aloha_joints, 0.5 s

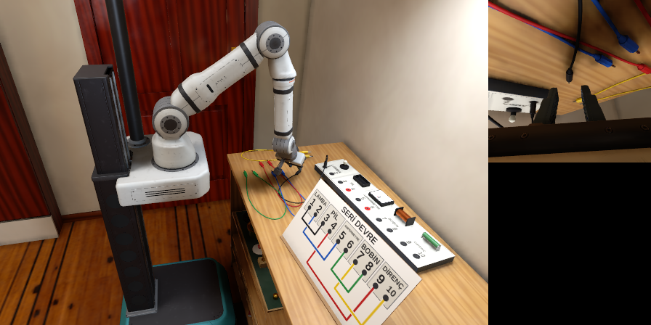R joints 2 48 127 127 37 6, 551 91 65, 44 47 -77, -72 69 0, 32. Torso joints 574. Base. Camera 85 -1037 817, 18 83 -53, 98 -20 2
[0.033, 0.843, 2.216, 2.219, 0.645, 0.108, 0.29, 0.574, 0.000, 0.000, 0.000]

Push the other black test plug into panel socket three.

[-0.050, 0.940, 2.151, 2.442, 0.658, 0.060, 0.29, 0.574, 0.000, 0.000, 0.000]
